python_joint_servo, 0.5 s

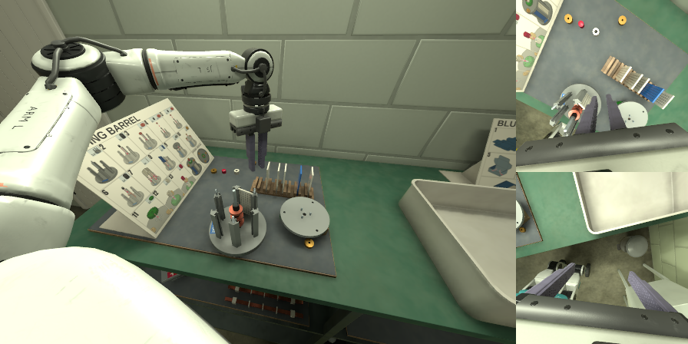R joints -12 130 27 103 -49 91 -153, 384 -348 289, 0 0 -100, 0 -100 0, 128. L joints 118 45 -112 87 -70 90 -81, 502 277 183, -1 -1 -100, 88 -48 -1, 21. Torso joints 368. Head 32 38. Camera 143 46 489, 67 42 -62, 53 -85 0
right.servo_j([-0.204, 2.276, 0.468, 1.796, -0.858, 1.580, -2.669])
right.gripper.move(0.128)
left.servo_j([2.068, 0.789, -1.958, 1.519, -1.216, 1.575, -1.408])
left.gripper.move(0.021)
torso.move(0.368)
head.move(0.562, 0.663)

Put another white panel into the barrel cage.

right.servo_j([-0.205, 2.276, 0.467, 1.797, -0.858, 1.579, -2.668])
left.servo_j([1.940, 0.602, -1.910, 1.123, -1.247, 1.595, -2.223])
